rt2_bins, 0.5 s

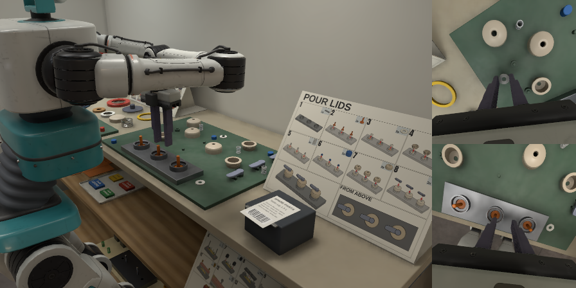R 363 -17 98, 1 1 -100, 16 -99 -1, 38. L 556 247 55, 1 0 -100, -35 -94 -1, 26. Base. Camera -210 -927 528, 61 70 -39, 75 -66 -1

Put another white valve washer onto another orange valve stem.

0 130 77 125 127 128 27 180 55 72 149 128 128 128 218 128 128 128
